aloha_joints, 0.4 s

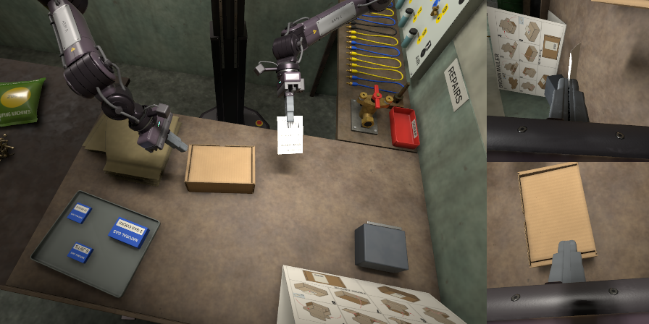R joints 63 44 -67 75 -67 9 36, 576 -160 200, 10 57 -82, 98 -19 -1, 0. L joints 22 52 -74 123 47 -55 -52, 499 156 212, 87 0 -50, -50 0 -87, 0. Torso joints 891. Base. Camera 995 -37 857, -48 6 -87, 7 100 3
[0.391, 0.916, -1.295, 2.141, 0.826, -0.964, -0.907, 0.00, 1.095, 0.773, -1.168, 1.309, -1.178, 0.162, 0.621, 0.00, 0.891, 0.000, 0.000, 0.000]

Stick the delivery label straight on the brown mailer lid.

[0.388, 0.922, -1.293, 2.143, 0.821, -0.960, -0.900, 0.00, 1.096, 0.772, -1.168, 1.314, -1.178, 0.158, 0.626, 0.00, 0.891, -0.002, -0.028, 0.094]
